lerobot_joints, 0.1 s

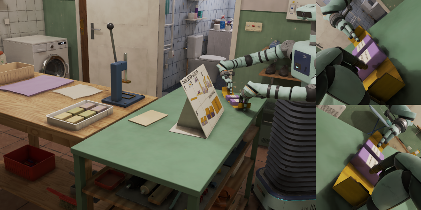R joints 55 48 -47 83 130 -71 -43, 516 -110 887, 0 26 -97, 1 97 26, 53, tips 13 -5 105, 13 85 105, 5 37 63. L joints 55 51 -47 81 136 -75 -48, 519 148 887, -1 -26 -97, 1 97 -26, 52, tips 13 4 105, 12 -84 105, 5 -36 62. Torso joints 244. Base. Camera 1225 1824 1504, -11 -93 -34, -99 11 3
{"right_j1.pos": 55.1, "right_j2.pos": 47.7, "right_j3.pos": -46.9, "right_j4.pos": 83.2, "right_j5.pos": 130.0, "right_j6.pos": -71.3, "right_j7.pos": -43.0, "right_grip.pos": 66, "right_thumb_x.pos": 12.8, "right_thumb_y.pos": -4.6, "right_thumb_z.pos": 104.9, "right_index_x.pos": 12.6, "right_index_y.pos": 85.0, "right_index_z.pos": 105.1, "right_middle_x.pos": 5.2, "right_middle_y.pos": 36.8, "right_middle_z.pos": 62.8, "left_j1.pos": 54.8, "left_j2.pos": 51.4, "left_j3.pos": -47.0, "left_j4.pos": 80.6, "left_j5.pos": 136.5, "left_j6.pos": -75.0, "left_j7.pos": -48.2, "left_grip.pos": 64, "left_thumb_x.pos": 12.8, "left_thumb_y.pos": 4.0, "left_thumb_z.pos": 105.0, "left_index_x.pos": 12.3, "left_index_y.pos": -84.0, "left_index_z.pos": 105.4, "left_middle_x.pos": 5.0, "left_middle_y.pos": -36.5, "left_middle_z.pos": 62.0, "t1.pos": 243.5, "forward.pos": 0.0, "left.pos": 0.0, "turn_left.pos": 0.0}

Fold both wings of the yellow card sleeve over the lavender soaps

{"right_j1.pos": 56.1, "right_j2.pos": 46.8, "right_j3.pos": -47.5, "right_j4.pos": 83.6, "right_j5.pos": 128.7, "right_j6.pos": -70.5, "right_j7.pos": -41.6, "right_grip.pos": 65, "right_thumb_x.pos": 12.6, "right_thumb_y.pos": -5.0, "right_thumb_z.pos": 104.2, "right_index_x.pos": 13.0, "right_index_y.pos": 84.0, "right_index_z.pos": 104.7, "right_middle_x.pos": 5.2, "right_middle_y.pos": 36.8, "right_middle_z.pos": 62.9, "left_j1.pos": 55.4, "left_j2.pos": 50.6, "left_j3.pos": -47.3, "left_j4.pos": 81.4, "left_j5.pos": 135.4, "left_j6.pos": -73.9, "left_j7.pos": -47.1, "left_grip.pos": 65, "left_thumb_x.pos": 12.8, "left_thumb_y.pos": 5.5, "left_thumb_z.pos": 104.4, "left_index_x.pos": 12.2, "left_index_y.pos": -84.2, "left_index_z.pos": 105.6, "left_middle_x.pos": 5.0, "left_middle_y.pos": -36.5, "left_middle_z.pos": 61.3, "t1.pos": 243.6, "forward.pos": 0.0, "left.pos": -0.2, "turn_left.pos": 0.0}
